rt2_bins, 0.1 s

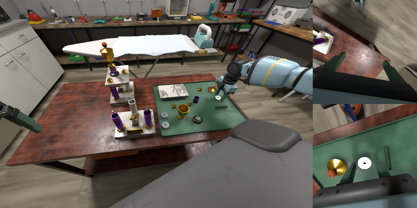R 459 -603 28, 0 0 -100, -93 37 0, 53. L 477 265 246, 0 0 -100, 0 100 0, 110. Base. Head -26 49. Camera 209 -34 507, 59 -28 -76, -44 -90 0

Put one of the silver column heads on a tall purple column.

0 128 128 128 128 128 128 131 128 128 128 128 128 128 0 128 128 128 128 128
